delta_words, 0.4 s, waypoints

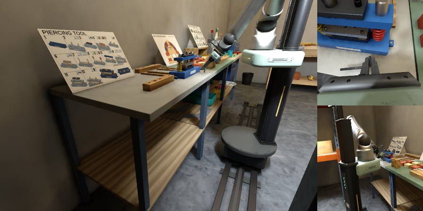R 289 165 1047, -61 77 21, 32 0 95, 6. Base. Camera 1020, -1 38 93, 100 3 0

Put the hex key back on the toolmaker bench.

R right 1 down 10 tipaway 0 close 1
